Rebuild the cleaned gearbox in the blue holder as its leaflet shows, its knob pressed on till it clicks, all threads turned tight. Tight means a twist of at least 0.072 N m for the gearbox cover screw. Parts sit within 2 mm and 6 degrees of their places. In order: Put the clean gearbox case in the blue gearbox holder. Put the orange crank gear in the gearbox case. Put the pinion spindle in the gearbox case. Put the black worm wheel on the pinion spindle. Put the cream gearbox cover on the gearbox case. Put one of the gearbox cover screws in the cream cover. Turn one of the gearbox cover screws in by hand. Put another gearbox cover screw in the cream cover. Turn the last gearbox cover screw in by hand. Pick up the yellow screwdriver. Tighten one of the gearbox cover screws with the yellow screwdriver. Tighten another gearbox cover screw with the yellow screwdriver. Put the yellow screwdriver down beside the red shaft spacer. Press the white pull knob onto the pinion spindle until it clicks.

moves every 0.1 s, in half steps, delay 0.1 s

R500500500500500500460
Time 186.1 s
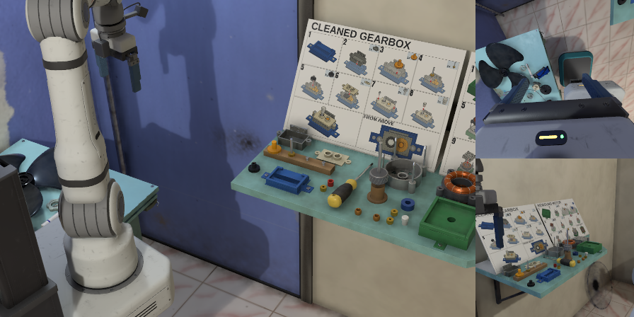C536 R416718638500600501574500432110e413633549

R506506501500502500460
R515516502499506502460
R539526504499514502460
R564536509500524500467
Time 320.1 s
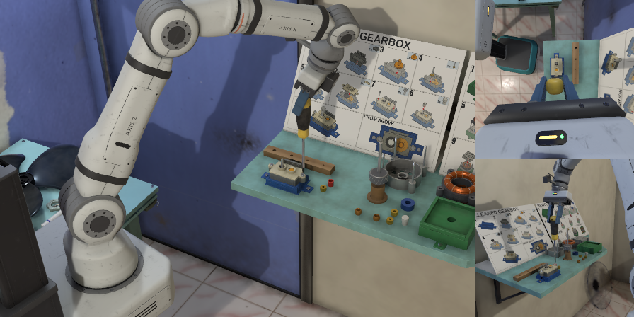C536 R520723607467593517547500588031e458646559

R496508502
R497508501
R497508501
R496508502
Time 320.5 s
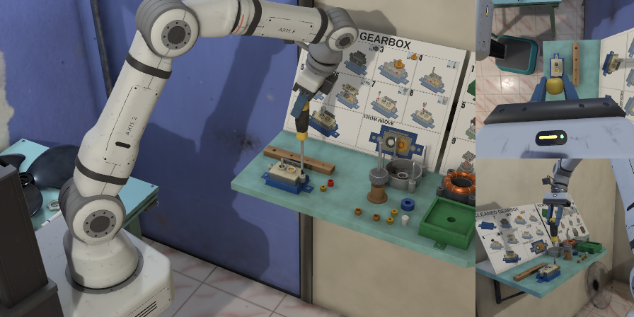C536 R520725607467593517547500588031e458646559

R500498500
hold
hold
hold
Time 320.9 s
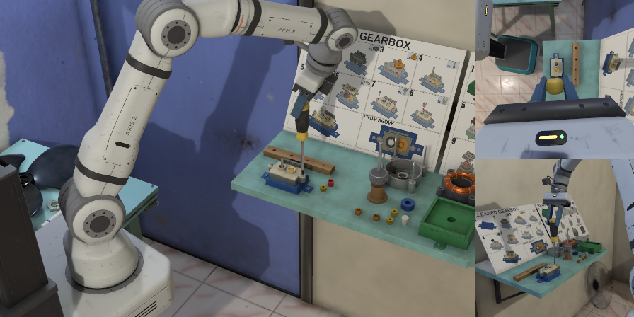C536 R520725608467593517547500588031e458646559

hold
hold
hold
hold
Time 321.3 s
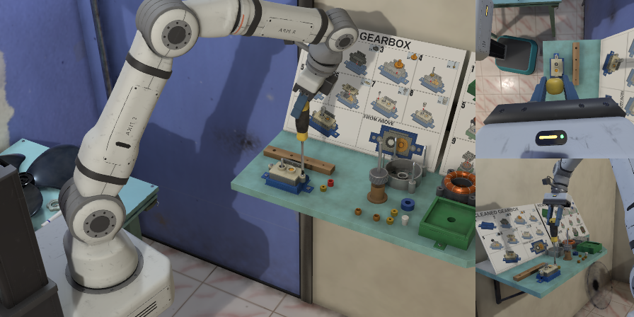C536 R520725607467593517547500588031e458646559

hold
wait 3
R500500500500502500500
R500500500500506500500
R500500500500514500500
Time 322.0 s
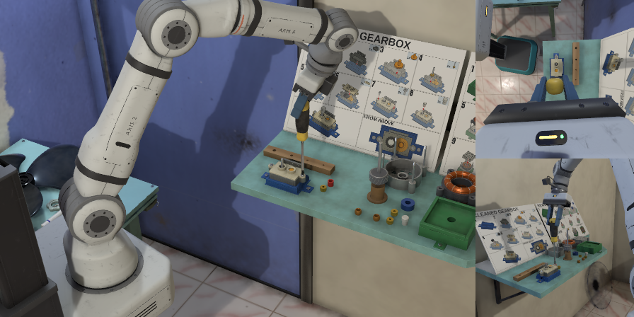C536 R520725608467593518548500588031e458646559

R500500500500522500500
R501500503500530500500
R501500503498536499500
R501500503498540499500
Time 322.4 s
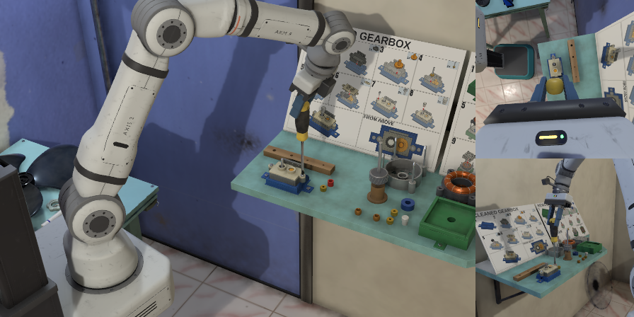C536 R520725608471593523562500578031e457645558

R501500503500542500500
R503500502500540500500
R503500502499540502500
R503500502499540502500
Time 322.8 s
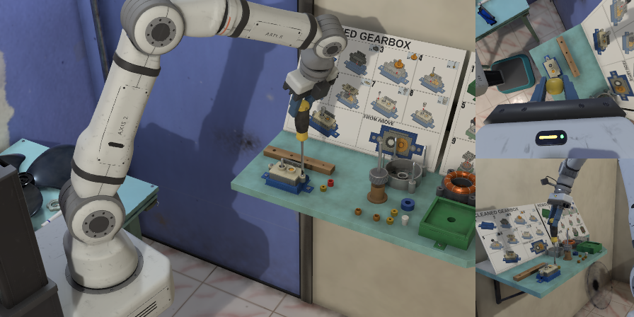C536 R521725609480593531584500554031e452642555

R503500502500542500500
R503500502500542500500
R503500502500540500500
R503500499499540502500
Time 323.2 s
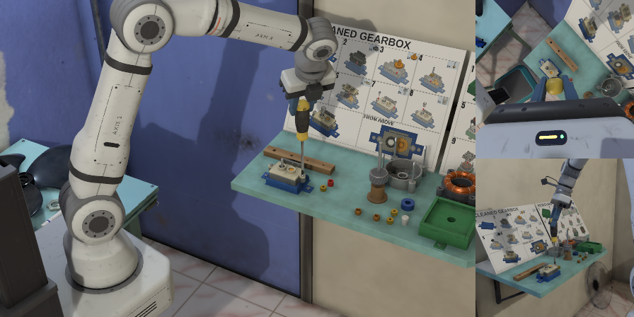C536 R521725609489593536595500530031e448641553

R503500499499540502500
R503500499500542500500
R503500499497542501500
R503500499497540501500
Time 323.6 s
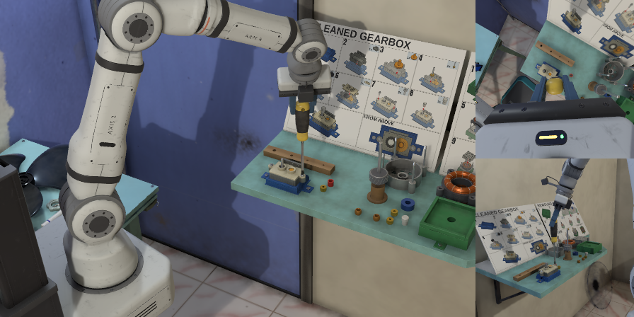C536 R522725609500593538600500501031e444639552

R504502500499540502500
R503500499500540500500
R503500499500540500500
R504500498499542502500
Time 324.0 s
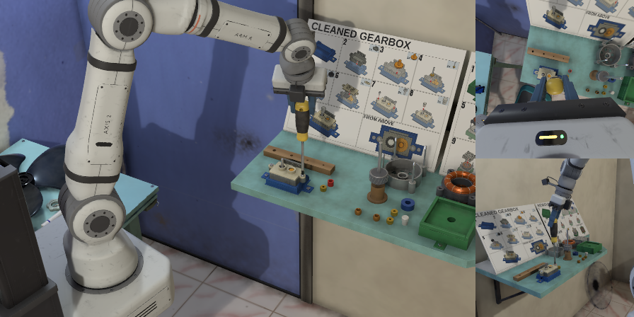C536 R523725609511593536596500473031e440637551

R504500498499540502500
R501502498500532500500
R501502498500522500500
R501502498499516502500
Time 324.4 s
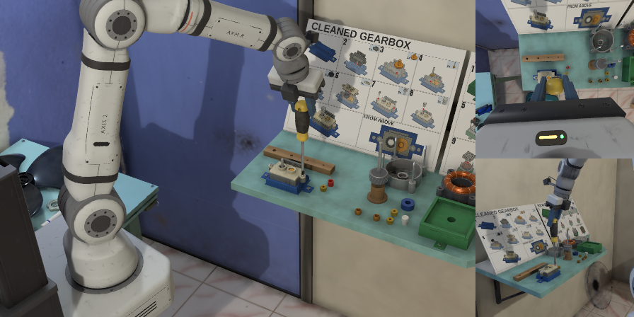C536 R523725609519593532586500450031e436636550

R501502498499514502500
R500502500500514500500
R500502500500514500500
R500500500499514502500
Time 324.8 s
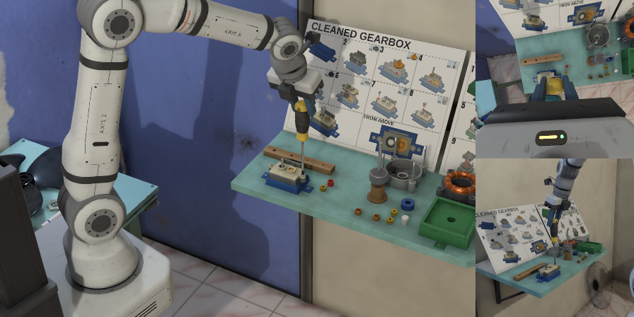C536 R524725608523593530580500440031e435636550

R501502498499514502500
R501500498500514500500
R501500498500514500500
R503502499500514500500
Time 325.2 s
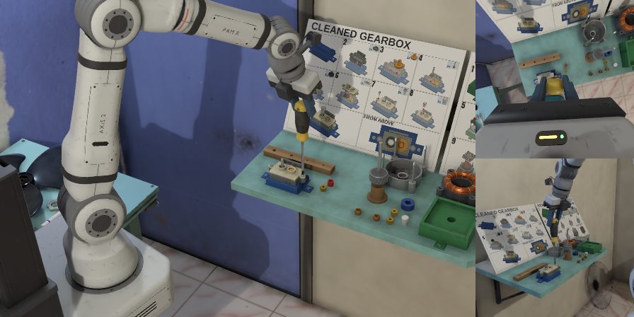C536 R524725608525593528575500434031e435636550

R501502498500516500500
R501500498500524500500
R501500498499534502500
R502500497499542502500
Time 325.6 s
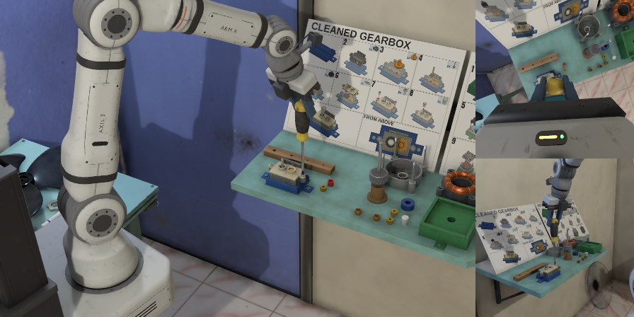C536 R524725608529593524565500424031e434636550

R502502497500542500500
R500500500500494500500
hold
hold
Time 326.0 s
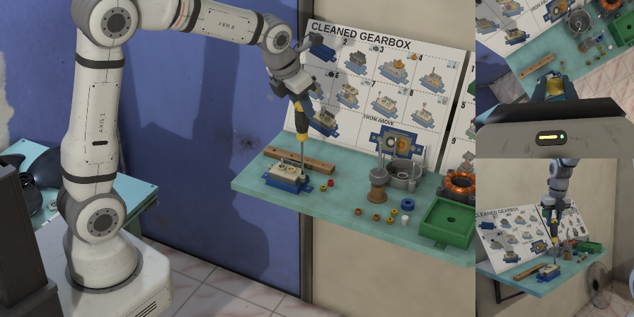C536 R524725608530593521558500418031e433636551

hold
hold
hold
hold
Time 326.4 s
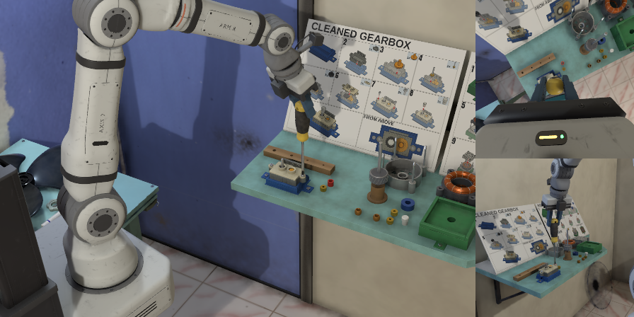C536 R524725608530593521558500418031e433636551

hold
hold
hold
R500500500500502500500
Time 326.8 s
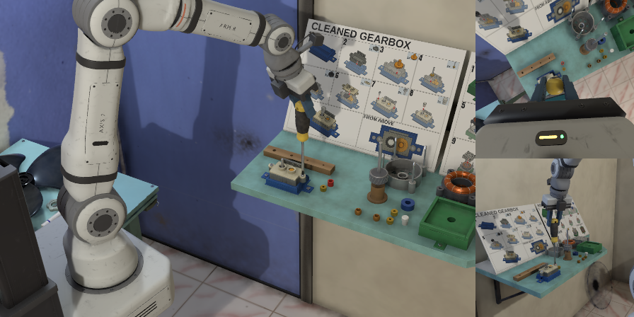C536 R524725608530593521558500418031e433636551

R500500500500512500500
R501500498500524500500
R501500498500532500500
R502500497500534500500
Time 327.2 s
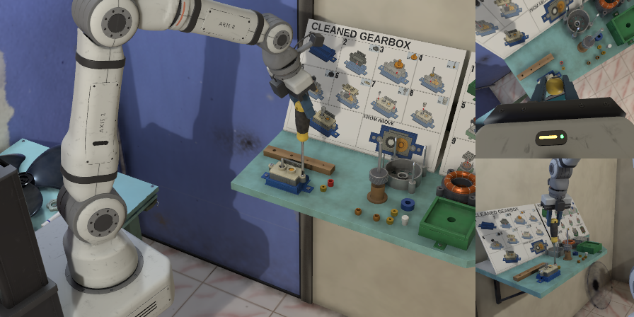C536 R524725608532593518549500413031e433636551

R502500497500534500500
R502500497500532500500
R499500497500522500500
hold
